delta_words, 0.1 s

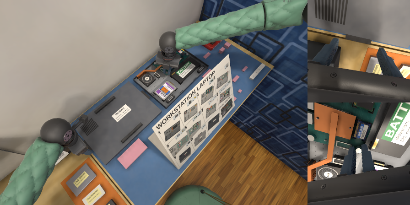R 52 754 536, 0 100 0, 97 0 -25, 13. L -319 726 145, 0 100 0, 71 0 -70, 80. Base. Camera 793, -2 90 43, 100 2 0

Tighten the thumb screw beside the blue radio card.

R right 0 tipaway 0 close 12 L right 0 B500500500
